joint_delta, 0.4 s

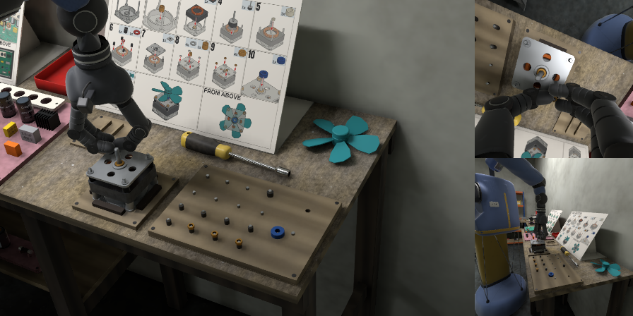R joints 113 16 -110 119 -67 13 27, 599 49 62, -1 0 -100, -96 26 1, 0, tips 0 -12 159, 15 1 155, -15 13 161. Torso joints 575. Camera 787 -917 766, 2 79 -62, 99 -9 -7

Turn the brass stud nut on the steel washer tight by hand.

R487501516502482494760501t500517488i500494497m500481489 T501
